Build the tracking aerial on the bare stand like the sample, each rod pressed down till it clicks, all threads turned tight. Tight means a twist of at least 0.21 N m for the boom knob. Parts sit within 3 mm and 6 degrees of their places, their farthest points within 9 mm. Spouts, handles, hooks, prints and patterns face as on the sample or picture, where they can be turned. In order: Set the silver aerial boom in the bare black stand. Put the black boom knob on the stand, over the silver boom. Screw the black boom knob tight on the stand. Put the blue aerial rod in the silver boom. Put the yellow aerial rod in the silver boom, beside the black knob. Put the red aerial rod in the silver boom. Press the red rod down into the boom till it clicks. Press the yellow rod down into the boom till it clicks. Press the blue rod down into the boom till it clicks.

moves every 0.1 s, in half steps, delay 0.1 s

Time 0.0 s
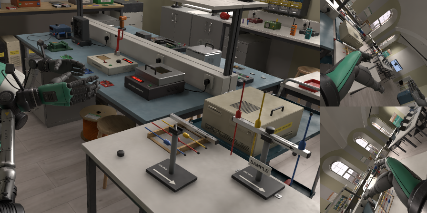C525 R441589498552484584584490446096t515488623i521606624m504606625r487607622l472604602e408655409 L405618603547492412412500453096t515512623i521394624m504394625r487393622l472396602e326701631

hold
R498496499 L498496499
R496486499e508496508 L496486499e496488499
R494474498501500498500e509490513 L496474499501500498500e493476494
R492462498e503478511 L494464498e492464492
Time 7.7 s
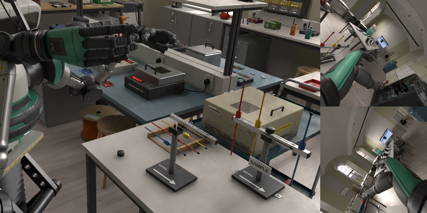C525 R478531415587484548546490412096t515488623i521606624m504606625r487607622l472604602e417617375 L502567532502502400400496498076t515500624i524411625m506407625r490460566l479461560e428636588

L527582558530490511500t500488500i500513500m500512500
L527582558530490511500t500487500i500506500m500512500
L526584557531490509500t500496500i500505500m500505500
L526584557531490509500t500497500m500505500
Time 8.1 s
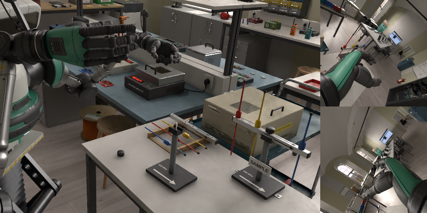C525 R478531415587484548546490412096t515488623i521606624m504606625r487607622l472604602e417617375 L508586544508524403401490489049t515486624i524422625m506421625r490460566l479461560e422636592

L525580559532490511500t500502500i500501500m501500500
L526580561532490511500t500492499i500503499m500505499r500500499l500500499
L526580561532490511500t500499500i500501500m500501500
L526578561532490511500t500496500i500502500m500502500
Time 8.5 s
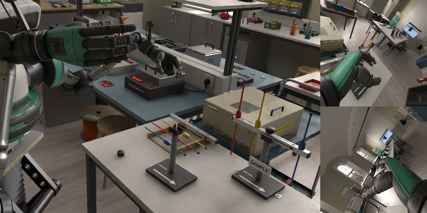C525 R478531415587484548546490412096t515488623i521606624m504606625r487607622l472604602e417617375 L514604558512547412403486479043t515482624i524425625m506424625r490460566l479461559e418633596

L526576563534488512500t500501500i500499500
L527576566534488512500i500499500r500500501
L527574566534488512500l500500501
L529572568536488512500m500499500
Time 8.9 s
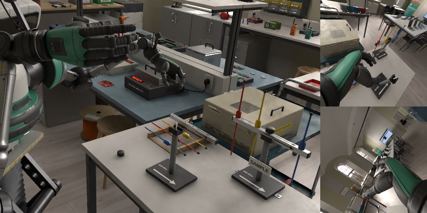C525 R478531415587484548546490412096t515488623i521606624m504606625r487607622l472604602e417617375 L520622572514568428407484467044t515483624i524424625m506424625r490460566l479461559e416629599

L529570568537488510500
L531568569535488510500
L531568569534488512500
L532568571536488512500
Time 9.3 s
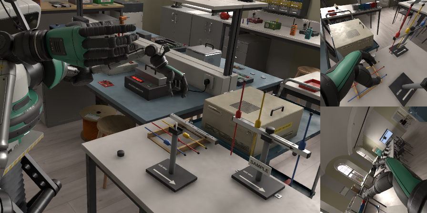C525 R478531415587484547546490412096t515488623i521606624m504606625r487607622l472604602e417617375 L527638588512585449411486456044t515483624i524424625m506423625r490460566l479461560e418623602

L534568572537488510500
L534568572535488510500
L536568570533488509500
L537568569533490509500
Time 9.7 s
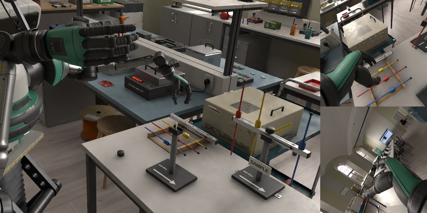C525 R478531415587484547546490412096t515488623i521606624m504606625r487607622l472604602e417617375 L533653605508596472416491446045t515483624i524424625m506423625r490460566l479461560e425620600

L537570567533490509500
L538574563531490509500
L538578558529490508500
L532578548524492505500
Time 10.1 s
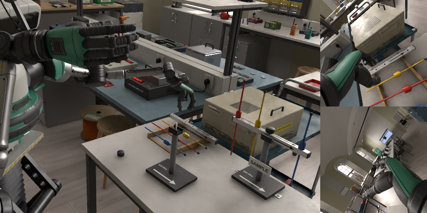C525 R478531415587484547546490412096t515488623i521606624m504606625r487607622l472604602e417617375 L541669620501600494421497439045t515483624i524424625m506423625r490460566l479461560e437623591

L522572531514496502500
L514556516
L507528504
hold
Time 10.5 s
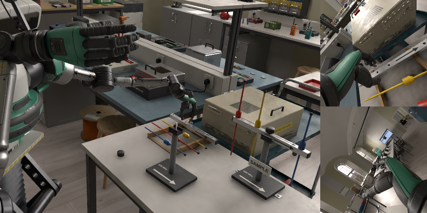C525 R478531415587484547546490412096t515488623i521606624m504606625r487607622l472604602e417617375 L544681625499600500422499437045t515483624i524424625m506423625r490460566l479461560e444623584

hold
hold
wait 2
L502498499
hold
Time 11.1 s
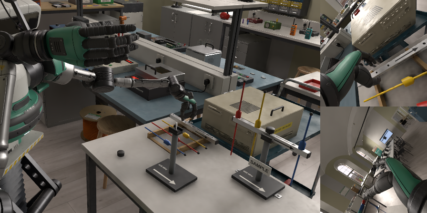C525 R478531415587484547546490412096t515488623i521606624m504606625r487607622l472604602e417617375 L544681625500600500422500437045t515483624i524424625m506423625r490460566l479461560e444623583

hold
L500500500
hold
L500500500t500499500i500501500m500501500
L499518502t500495500i500505500m500505500
L496540505498500499500
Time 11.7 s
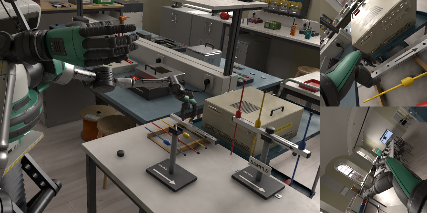C525 R478531415587484547546490412096t515488623i521606624m504606625r487607622l472604602e417617375 L544681625500600500422500437043t515483624i524425625m506424625r490460566l479461560e445623583

L497546503i500504500m500505500
L499538502501498498500t500497500i500504500m500505500
L500524500t500497500i500504500m500505500
Lt500497500i500504500m500505500
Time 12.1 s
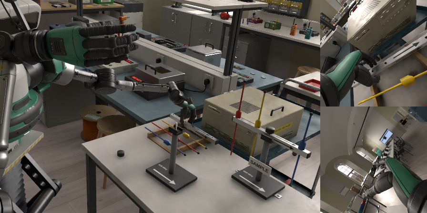C525 R478531415587484547546490412096t515488623i521606624m504606625r487607622l472604602e417617375 L544690626500600499422500437032t515478624i524431625m506431625r490460566l479461560e448624579

Lt500497500i500504500m500505500
Lt500496500i500504500m500505500
Li500504500m500505500
Lt499496500i500504500m500505500
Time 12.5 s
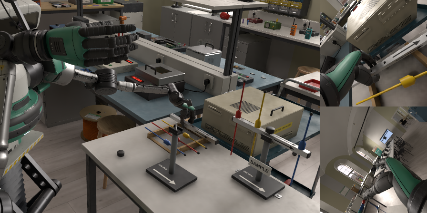C525 R478531415587484547546490412096t515488623i521606624m504606625r487607622l472604602e417617375 L544691626501600500422500437022t516474624i524436625m506437625r490460566l479461560e448624579

Lt499496500i500504500m500505500
Lt500501500i500505500m500501500
Lt500501500i500505500
Lt500495499i500501500m500503499l500500499
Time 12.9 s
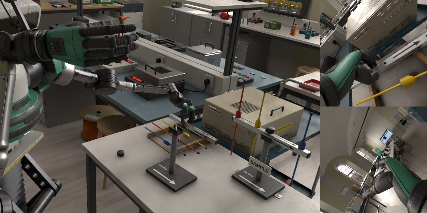C525 R478531415587484547546490412096t515488623i521606624m504606625r487607622l472604602e417617375 L544691626501600500422500437018t515473625i524440626m506440626r490460566l479461560e448624579

Lt501482496i499504498m500508497r500499498l500499498
Lt503472491i498509496m499512495r500500497l501500497
L501498498t503471489i497512495m499514493r500500497l501499497
L497478489t503471489i497514495m499515493r500500497
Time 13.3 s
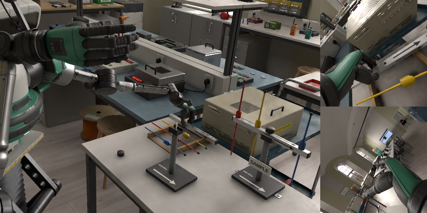C525 R478531415587484547546490412096t515488623i521606624m504606625r487607622l472604602e417617375 L544691626501600500422500437015t515470624i524440625m506441626r490460564l479461558e448624579

L492452477r500500497l501500498
L482440453498500499500r500500497l500500498
L474440428r500500497l500500498e440508550
L469446412498498499500e448502544
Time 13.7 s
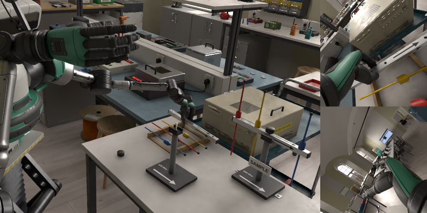C525 R478531415587484548546490412096t515488623i521606624m504606625r487607622l472604602e417617375 L542681619501600500423501437014t515470624i523441625m507441625r490460561l479460555e436627589

L468452406r500499497l500499498e460498532
L470456406496498501500
L472454407496496501500
L473452409r499499499l500499498
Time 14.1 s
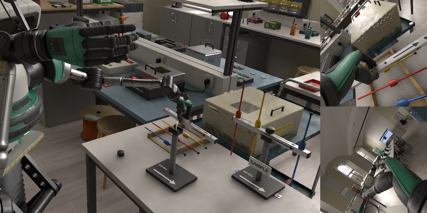C525 R478531415587484547546490412096t515488623i521606624m504606625r487607622l472604602e417617375 L535671599502600499424501435014t515470624i523441625m507441625r490459558l479459552e429627594

L473448411498496499500
L474442414498496499500
L476438416t502472489r500499499
L477434419496498501500
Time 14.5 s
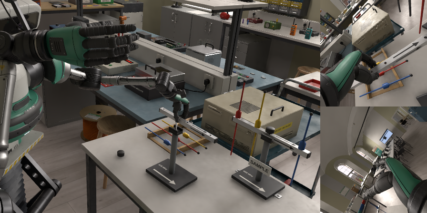C525 R478531415587484547546490412096t515488623i521606624m504606625r487607622l472604602e417617375 L529660580503600498426501433014t515470624i523441625m507441625r490458557l478458551e430627593

L477434421
L475430420498498499500
L474430422
L474430422500498500500e539494472
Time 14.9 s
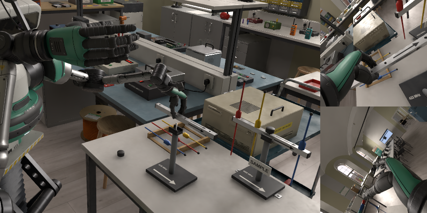C525 R478531415587484547546490412096t515488623i521606624m504606625r487607622l472604602e417617375 L524646563503600497427501432014t515470624i523441626m507441625r490458556l478458551e436628589

L472432422e543492466
L473436420e544484469
L471442417e541442493
L473470432e529434508
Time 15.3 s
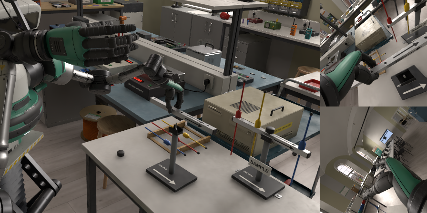C525 R478531415587484547546490412096t515488623i521606624m504606625r487607622l472604602e417617375 L518633546503600497427501432014t515470624i523441626m507441625r490458556l478458551e445622584

L478502454e512462508
L485514473498500501500e504490501
Le502496501
hold
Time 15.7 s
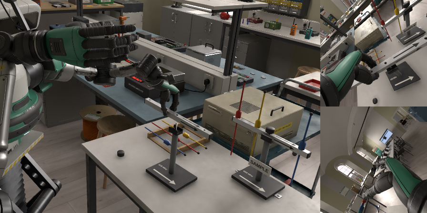C525 R478531415587484547546490412096t515488623i521606624m504606625r487607622l472604602e417617375 L514632537503600497427500431014t515470624i523441626m507441625r490458556l478458551e447617585

hold
L500498500
hold
hold
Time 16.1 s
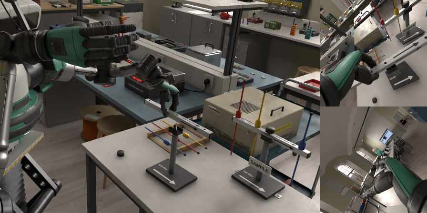C525 R478531415587484547546490412096t515488623i521606624m504606625r487607622l472604602e417617375 L514632537503600497427500432014t515470624i523441626m507441625r490458556l478458551e447617585

hold
hold
L501510502499502498500
L503520503498506493500
L501516504497504495500
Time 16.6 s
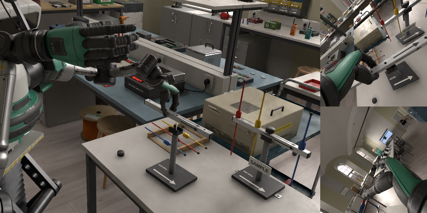C525 R478531415587484547546490412096t515488623i521606624m504606625r487607622l472604602e417617375 L514634537504600496426500432014t515470624i523441626m507441625r490458556l478458551e445617586

hold
hold
hold
hold
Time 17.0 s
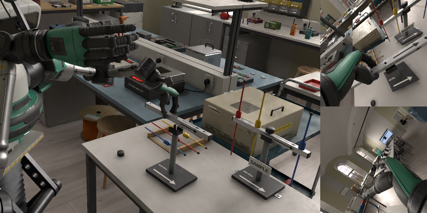C525 R478531415587484548546490412096t515488623i521606624m504606625r487607622l472604602e417617375 L514635538506600495425501433014t515470624i523441626m507441625r490458556l478458551e444618587

L500504500t502472489m498516492r500499500
L500508500
L500510500
L500510500i499513495m500515493
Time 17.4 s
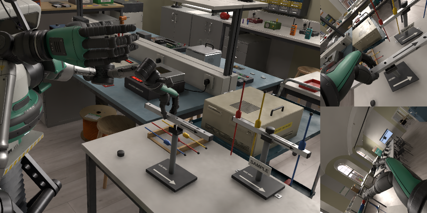C525 R478531415587484548546490412096t515488623i521606624m504606625r487607622l472604602e417617375 L515636538506600495425501433014t515470624i523440626m505442625r490457556l478458551e444618587

L500512500
L500510500
L500510500
L500510500
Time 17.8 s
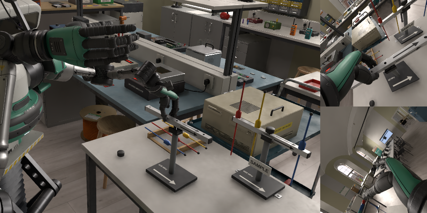C525 R478531415587484547546490412096t515488623i521606624m504606625r487607622l472604602e417617375 L515639538506600495425501433014t515470624i524441626m505441626r490457556l478458551e443619587

L500510500
L499510502
L498510501
L498510499
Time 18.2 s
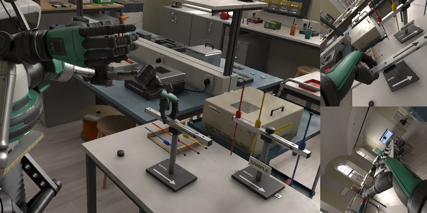C525 R478531415587484547546490412096t515488623i521606624m504606625r487607622l472604602e417617375 L515642538505600495426501433014t515470624i524441626m505441626r490457556l478458551e442620588

L501510498t501472490
L500510500
L498508499
L498504499500496500500
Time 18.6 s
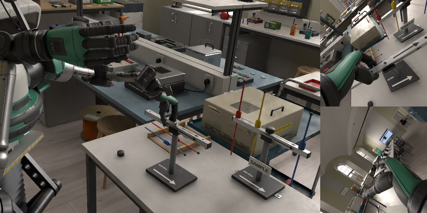C525 R478531415587484547546490412096t515488623i521606624m504606625r487607622l472604602e417617375 L515644538506600495426501433014t515470624i524441625m505441626r490457556l478458551e442620588

L499502498500494500500
hold
L500498500500500500500
L500500500500504500500
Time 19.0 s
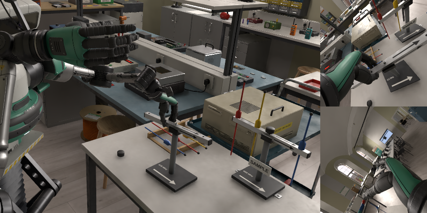C525 R478531415587484548546490412096t515488623i521606624m504606625r487607622l472604602e417617375 L515644538506600495427501431014t514470625i524441625m505441626r490457556l478458551e442621587

hold
hold
hold
hold
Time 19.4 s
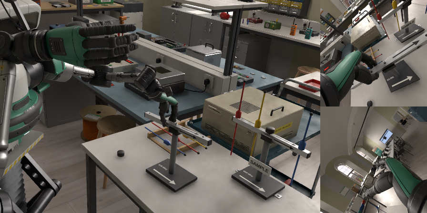C525 R478531415587484547546490412096t515488623i521606624m504606625r487607622l472604602e417617375 L515644538506600495426501432014t514470625i524441625m505441626r490457556l478458551e442621588

L498502499
L498502499500496500500
hold
hold
L499500498t501479492i498510496m500512494
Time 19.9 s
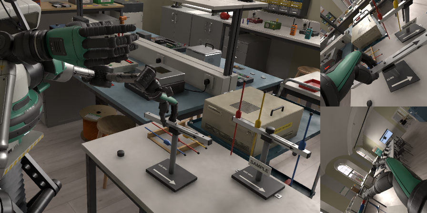C525 R478531415587484547546490412096t515488623i521606624m504606625r487607622l472604602e417617375 L515644538506600495428501431014t514470625i524441625m505441626r490457556l478458551e442621587

L499498498t500493498i499503499m500504498
Lt500501500i500499500m500499500
L500492500t500501500
L500476500t500502500i500499500m500499500
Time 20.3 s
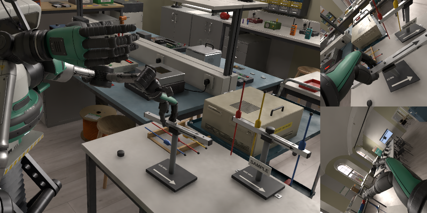C525 R478531415587484548546490412096t515488623i521606624m504606625r487607622l472604602e417617375 L514644537506600495428501431017t514472625i524439626m506439626r490457556l478458551e443621587

L500458500t500502500i500498500m500498500
L500450500t500505500i500494500m500493500r500501501l500501501
L500454500t500508500i500489500m500488499r500502504
L500472500t501510500i500487500m500487499r500501503l501502505
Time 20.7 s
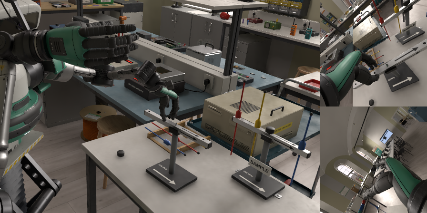C525 R478531415587484547546490412096t515488623i521606624m504606625r487607622l472604602e417617375 L514635537506600495428501431026t514476625i524435626m506434626r490458557l478459551e445618586

L500490500t501506500r500501507
Lm501496500r500501505l500501503
Lr500501505l500500502
Ll500500502
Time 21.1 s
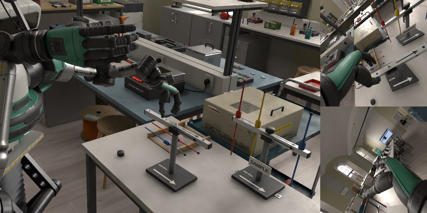C525 R478531415587484547546490412096t515488623i521606624m504606625r487607622l472604602e417617375 L514633537506600495428501431044t515483625i524424626m506424625r490460564l478461556e445618585

hold
Lt500503501i499496501m499504498l500500502
Lt500511501i497486501m499520487
Lt500521500i495477500m499528471
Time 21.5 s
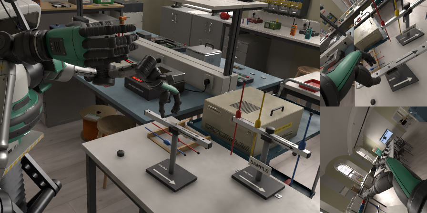C525 R478531415587484547546490412096t515488623i521606624m504606625r487607622l472604602e417617375 L514633537506600495428501431047t515485625i523421626m506427624r490460566l478461558e445618585

Lt500524498i494477497m500525459l501500501
Lt500518497i494486496m501512466
Lm501504484
Lm500501493
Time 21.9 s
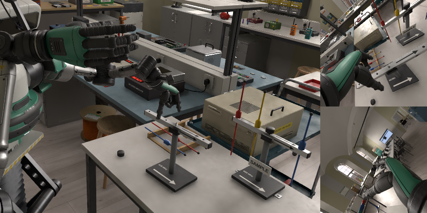C525 R478531415587484547546490412096t515488623i521606624m504606625r487607622l472604602e417617375 L514633537506600495428501431069t515510623i516398625m506456579r490460566l479461559e445618586

Lm500500496
Li500496499
hold
L494484498500502500500t500489502i500506501e503484505
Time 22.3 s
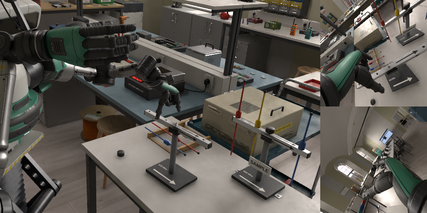C525 R478531415587484547546490412096t515488623i521606624m504606625r487607622l472604602e417617375 L514633537506600495428501431071t515512623i515396624m506456574r490460566l479461559e445618586

L487458496499506502500t500483501i500511501e506466510
L474452495498512506500t500484501i500512501e500460516
L460466493495524511500t500489500i500511500e486464527
L450486494492532514500t500494500i500511500e470464539
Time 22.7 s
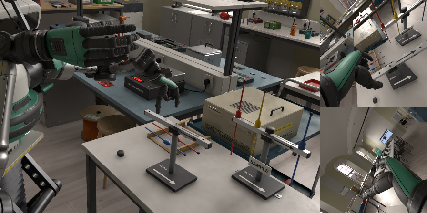C525 R478531415587484548546490412096t515488623i521606624m504606625r487607622l472604602e417617375 L510626536503600494423499436048t515496624i515408625m506456574r490460566l479461559e445611589

L445502497492534514500t500496500i500502500e458468546
L444512499492532514500t500486499i500509500m500500498r500500499l500500499e455472543
L444520501492532514500t500499500i500501500m501500500r500500501l500500501
L446524501492534514500t501491499i501512499m500500499r500500499l500500499
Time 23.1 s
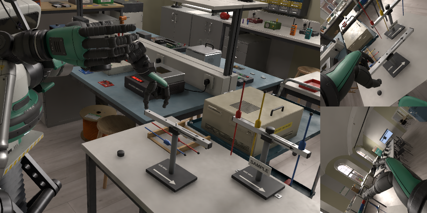C525 R478531415587484548546490412096t515488623i521606624m504606625r487607622l472604602e417617375 L498627536491599490410487457033t515485624i515418626m506456573r490460565l479461559e435605599

L449524504492534514500t500504500i500499499m500500501r500500501l500500501
L450528509492534514500i500498500
L449530511489534509500
L451532513488534505500
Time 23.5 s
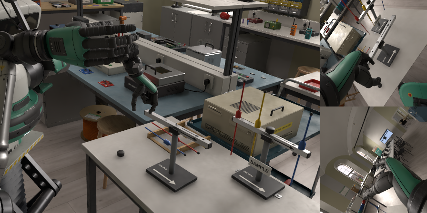C525 R478531415587484548546490412096t515488623i521606624m504606625r487607622l472604602e417617375 L487633537478597489404477482035t515487624i515419625m506456574r490460566l479461560e421598607

L454534516487534503500
L458536517487534503500
L461538520487534501500
L464542523488534499500
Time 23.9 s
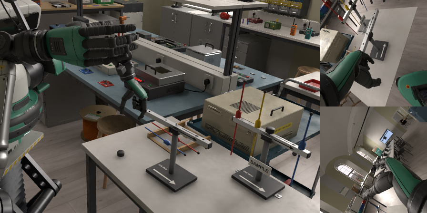C525 R478531415587484548546490412096t515488623i521606624m504606625r487607622l472604602e417617375 L477641540473595487404474510036t515488624i515418625m506456574r490460567l479461560e405584610

L466544526489534495500
L470546527490532491500
L473548530491532487500
L476550533494532484500
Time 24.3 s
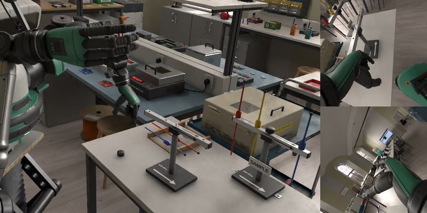C525 R478531415587484548546490412096t515488623i521606624m504606625r487607622l472604602e417617375 L470651545474596487409480535036t515488624i515418625m506456574r490460567l479461560e394576609

L480554534497530481500
L484560535502528480500
L490566537508526477500
L496576538513524475500
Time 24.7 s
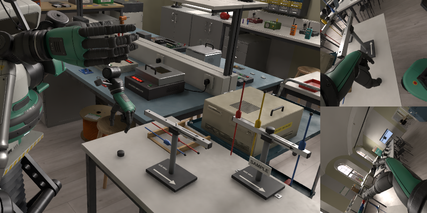C525 R478531415587484548546490412096t515488623i521606624m504606625r487607622l472604602e417617375 L466663553485598490417492555036t515488624i515418625m506456574r490460567l479461560e390575609

L500584537513522475500
L503582532510516480500
L506572522507508490500
L503552511503504497500
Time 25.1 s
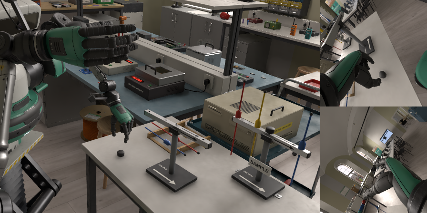C525 R478531415587484548546490412096t515488623i521606624m504606625r487607622l472604602e417617375 L467681560500600500425500566036t515488624i515418625m506456574r490460567l479461560e396579610

L501524504
hold
hold
hold
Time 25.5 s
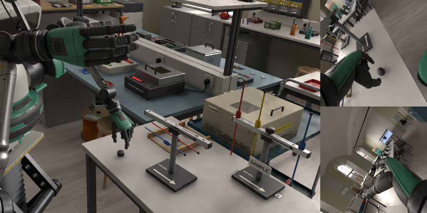C525 R478531415587484547546490412096t515488623i521606624m504606625r487607622l472604602e417617375 L468686561500600500425500566036t515488624i515418625m506456574r490460567l479461560e398581610

hold
hold
L501498502
hold
hold
